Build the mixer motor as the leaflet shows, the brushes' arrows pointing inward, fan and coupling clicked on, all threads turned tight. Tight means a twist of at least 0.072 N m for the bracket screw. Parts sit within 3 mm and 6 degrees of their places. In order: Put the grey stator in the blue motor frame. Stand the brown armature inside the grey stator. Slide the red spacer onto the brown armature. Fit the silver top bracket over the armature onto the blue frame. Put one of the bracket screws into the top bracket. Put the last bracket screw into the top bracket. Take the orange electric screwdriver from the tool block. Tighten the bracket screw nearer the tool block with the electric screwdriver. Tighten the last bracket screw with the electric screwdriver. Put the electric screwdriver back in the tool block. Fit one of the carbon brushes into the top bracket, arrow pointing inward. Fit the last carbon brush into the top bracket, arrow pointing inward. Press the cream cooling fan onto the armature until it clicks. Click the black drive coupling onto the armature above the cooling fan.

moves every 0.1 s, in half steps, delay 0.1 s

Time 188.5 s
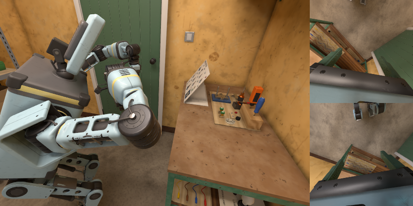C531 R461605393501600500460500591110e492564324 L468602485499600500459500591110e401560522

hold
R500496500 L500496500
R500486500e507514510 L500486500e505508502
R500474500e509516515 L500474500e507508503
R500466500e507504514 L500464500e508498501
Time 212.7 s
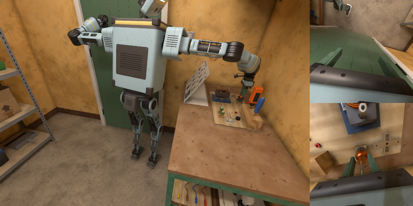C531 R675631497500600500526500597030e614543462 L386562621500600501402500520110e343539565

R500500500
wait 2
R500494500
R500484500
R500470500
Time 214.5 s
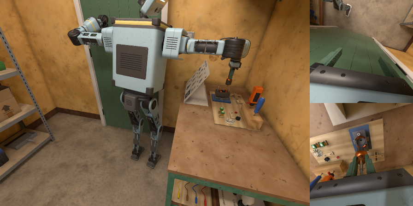C531 R647601510501600500526500597021e604535446 L386562621500600501402500520110e343539565

R484524508
R496512501
R498504501
hold
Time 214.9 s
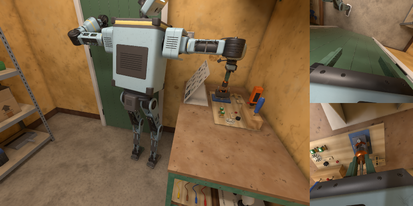C531 R643606511500600500526500597021e605535446 L386562621500600501402500520110e343539565

hold
R500496500
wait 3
R500524500499500498500
R500550500
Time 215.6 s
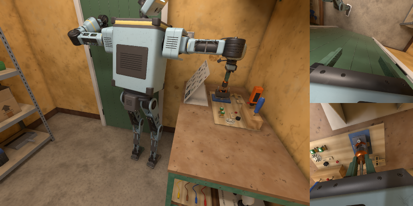C531 R643607512501600500526500597021e605535446 L386562621500600501402500520110e343539565

R500552500499500498500
R500538500
R500530500
R498528499
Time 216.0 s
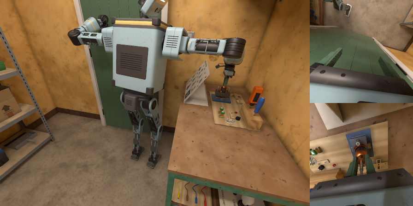C531 R644618512502600500526500597021e606535449 L386562621500600501402500520110e343539565

R498522501
R500514500
R500510500
R500508500
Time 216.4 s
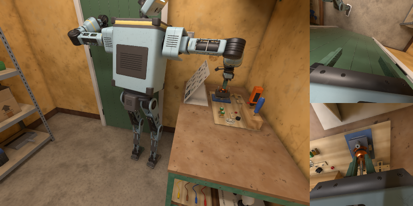C531 R644623512502600500526500597021e607536450 L386562621500600501402500520110e343539565

R500504500
hold
hold
hold
R500504500
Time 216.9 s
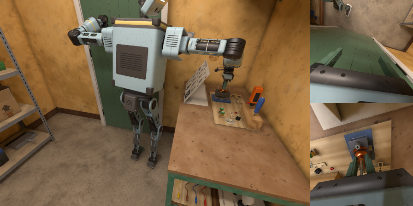C531 R643624512502600500526500597021e608536451 L386562621500600501402500520110e343539565

R500512500
R499512498
R500506500
R500500500
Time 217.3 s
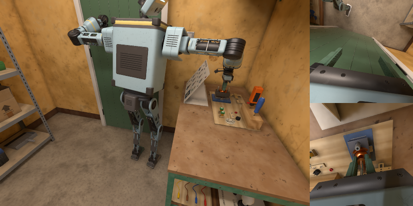C531 R643626511502600500526500597021e608537451 L386562621500600501402500520110e343539565

hold
hold
R500500500500500500514
hold
hold
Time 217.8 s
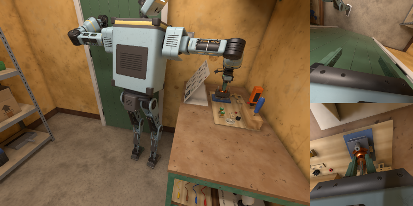C531 R644627512502600500526500597031e608537452 L386562621500600501402500520110e343539565

hold
R500492500
R500476500
R500452500e487498481
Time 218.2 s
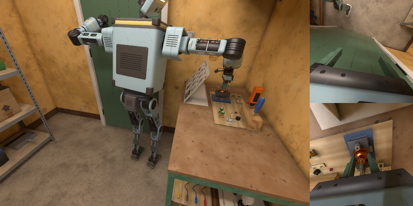C531 R644625512502600500526500597035e608537451 L386562621500600501402500520110e343539565

R499424498
R500412492499500498500
R504418474499500496500
R509448448498500492505
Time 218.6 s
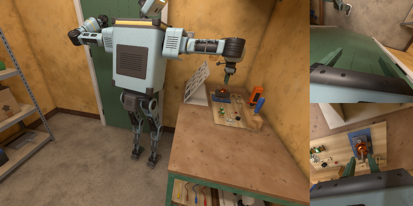C531 R644609510503600500526500597035e605535446 L386562621500600501402500520110e343539565

R514488420496500486500e456484452
R516530405496500485500e452486453
R515562401496500485500e459488463
R514580403496500485500e466492472
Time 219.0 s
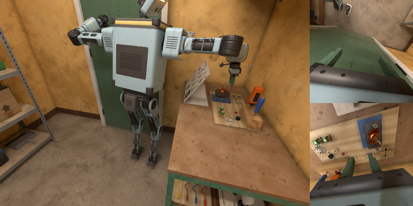C531 R647609492513599497526500597040e595531436 L386563621500600500402500520110e343539565

R516582405496500485500e474496478
R514584405496500485500e484500486
R513580410496500485500e489504490
R511566425496500486500e495508495
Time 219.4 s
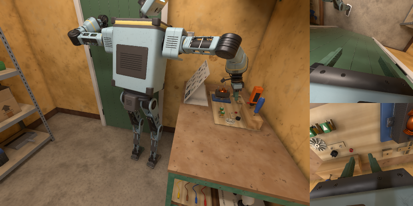C531 R650628471524597494526500597040e590530432 L386562621500600501402500520110e343539565

R507546448498500492500e499510498
R505524472499500496500
R501510489
R499502498499500498500
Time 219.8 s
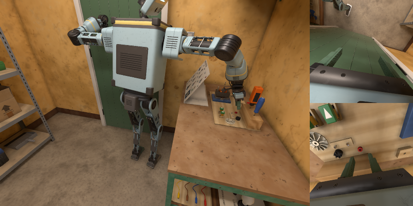C531 R651637461529595493525500597040e589532431 L386562621500600501402500520110e343539565

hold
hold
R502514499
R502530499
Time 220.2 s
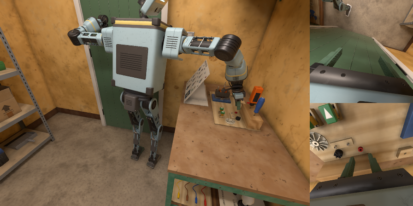C531 R651637461530595493525500597040e589532431 L386562621500600501402500520110e343539565

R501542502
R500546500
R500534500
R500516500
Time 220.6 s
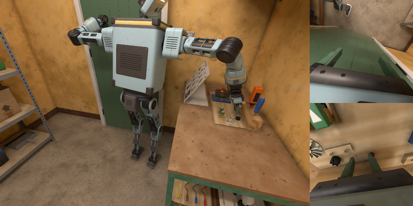C531 R652646461530595492525500597040e594535434 L386562621500600501402500520110e343539565

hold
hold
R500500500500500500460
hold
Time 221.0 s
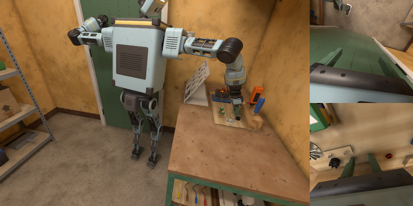C531 R652647461530595492525500597039e595536435 L386562621500600501402500520110e343539565

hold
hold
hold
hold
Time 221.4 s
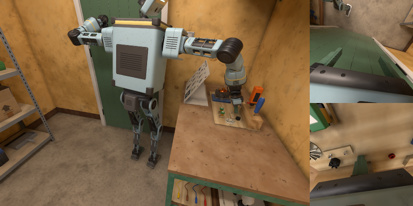C531 R652647461530595492525500597000e595536435 L386562621500600501402500520110e343539565

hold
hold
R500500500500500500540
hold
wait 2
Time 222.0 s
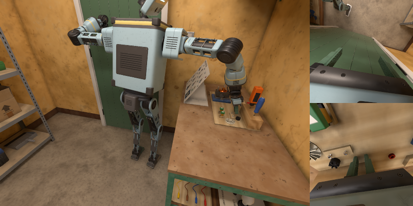C531 R652647461530595492525500597026e595536435 L386562621500600501402500520110e343539565

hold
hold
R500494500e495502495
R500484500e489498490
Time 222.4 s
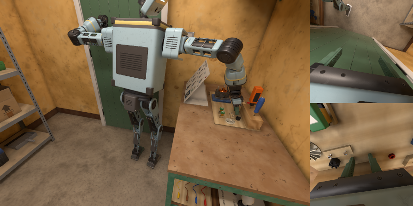C531 R652647461530595492525500597040e595536435 L386562621500600501402500520110e343539565

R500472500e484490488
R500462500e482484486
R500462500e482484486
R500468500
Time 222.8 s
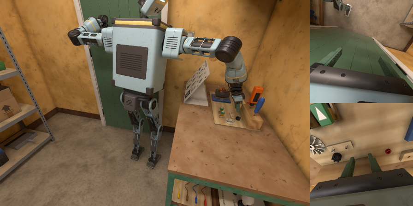C531 R652641461530595493525500597040e591534433 L386562621500600501402500520110e343539565

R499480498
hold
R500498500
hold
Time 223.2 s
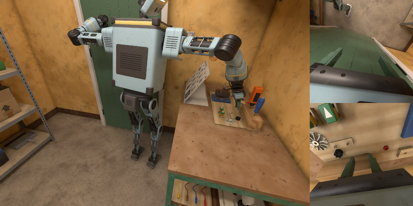C531 R652637461530595493525500597040e589532431 L386562621500600501402500520110e343539565

hold
R506486509501500504500
R514470521503500510500
R524464543503500520500e524504519
R534468566505500528500e542518534
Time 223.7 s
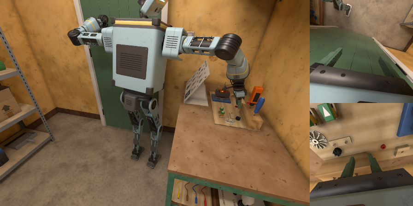C531 R653633463527596493525500597040e590531432 L386562621500600501402500520110e343539565

R538498575508500531500e560532555
R535532569508500529500
R526542551505500519500
R516534529503500512500
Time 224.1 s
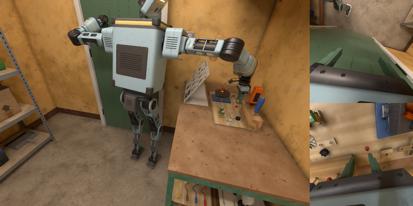C531 R660633478505600498525500597040e602537443 L386563621500600500402500520110e343539565

R505520511
hold
hold
hold
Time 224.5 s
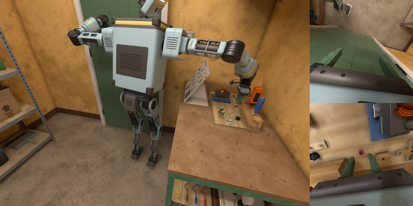C531 R662638482500600500525500597040e607540449 L386562621500600501402500520110e343539565

R500514500
R500530500
R500542500
R499546498
